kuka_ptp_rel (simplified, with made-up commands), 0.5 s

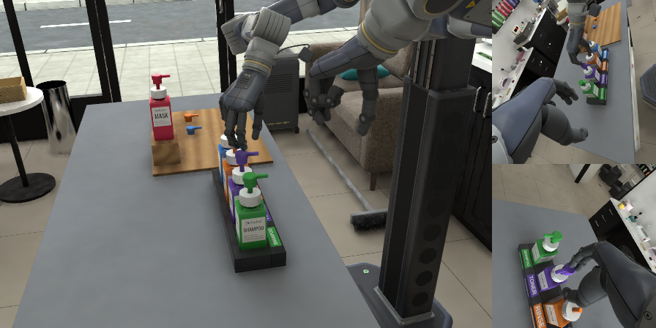R joints -5 71 -74 84 43 -76 44, 456 171 213, 1 0 -100, 77 64 0, 39, tips 15 20 124, 24 74 125, 6 74 125, -10 41 62, -22 40 57. L joints 92 97 -75 78 129 -93 -67, 381 446 352, 0 0 -100, -49 87 0, 54, tips 16 -12 125, 24 -82 126, 6 -81 125, -10 -40 66, -22 -39 60. Torso joints 649. Base. Camera 683 1043 627, -22 -86 -46, -96 26 -3

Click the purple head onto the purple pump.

R: PTP_REL {A1 0.79, A2 -2.84, A3 -1.64, A4 -0.07, A5 -2.39, A6 2.18, A7 0.21}
R: GRIP(39.3)
R: SET_ring({ring_x 0.1, ring_y 0.2, ring_z 2.2})
R: SET_little({little_x 0.6, little_y -0.1, little_z 2.1})
L: PTP_REL {A1 -0.32, A2 -0.01, A3 -0.12, A4 -0.35, A5 -0.07, A6 -0.01, A7 -0.05}
L: GRIP(54.2)
